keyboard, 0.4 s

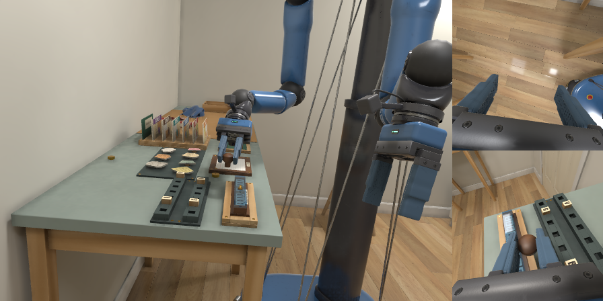R 21 232 836, -15 58 -80, -98 -1 18, 29. L 267 188 473, -23 95 -23, -5 23 97, 94. Base. Camera 348, 2 25 97, 100 -7 0

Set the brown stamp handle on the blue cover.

R> d32 f19 s36 q7 x29
